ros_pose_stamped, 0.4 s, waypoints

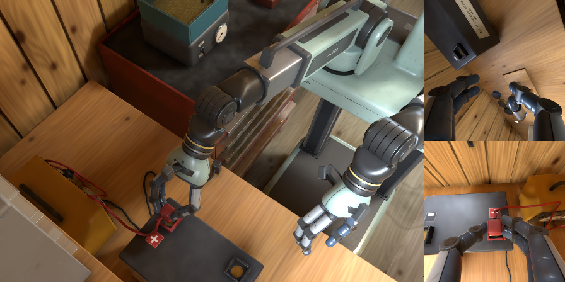R 702 -238 255, 64 -1 -77, -1 -100 1, 18, tips 0 -17 145, 12 18 146, -12 18 146. L 584 41 273, 53 0 -85, -69 58 -43, 50, tips 0 34 145, 12 -33 146, -12 -33 146. Camera 882 12 1030, -40 -31 -86, -60 80 0
right_pose: {position: {x: 0.7017, y: -0.2375, z: 0.2552}, orientation: {x: 0.941, y: -0.005, z: 0.339, w: 0.005}}
right_gripper: {position: 0.0184}
right_thumb: {thumb_x: 0.0000, thumb_y: -0.0171, thumb_z: 0.1450}
right_index: {index_x: 0.0115, index_y: 0.0185, index_z: 0.1463}
right_middle: {middle_x: -0.0115, middle_y: 0.0184, middle_z: 0.1462}
left_pose: {position: {x: 0.5838, y: 0.0407, z: 0.2729}, orientation: {x: -0.440, y: 0.855, z: -0.126, w: 0.243}}
left_gripper: {position: 0.0499}
left_thumb: {thumb_x: 0.0000, thumb_y: 0.0340, thumb_z: 0.1452}
left_index: {index_x: 0.0115, index_y: -0.0330, index_z: 0.1462}
left_middle: {middle_x: -0.0115, middle_y: -0.0330, middle_z: 0.1462}

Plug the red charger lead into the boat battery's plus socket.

right_pose: {position: {x: 0.7019, y: -0.2381, z: 0.2435}, orientation: {x: 0.937, y: -0.008, z: 0.348, w: 0.002}}
right_gripper: {position: 0.0035}
right_thumb: {thumb_x: 0.0000, thumb_y: -0.0011, thumb_z: 0.1381}
right_index: {index_x: 0.0115, index_y: 0.0046, index_z: 0.1413}
right_middle: {middle_x: -0.0115, middle_y: 0.0046, middle_z: 0.1413}
left_pose: {position: {x: 0.5837, y: 0.0404, z: 0.2730}, orientation: {x: -0.440, y: 0.855, z: -0.126, w: 0.243}}
left_gripper: {position: 0.0504}
left_thumb: {thumb_x: 0.0000, thumb_y: 0.0337, thumb_z: 0.1453}
left_index: {index_x: 0.0115, index_y: -0.0333, index_z: 0.1463}
left_middle: {middle_x: -0.0115, middle_y: -0.0333, middle_z: 0.1463}
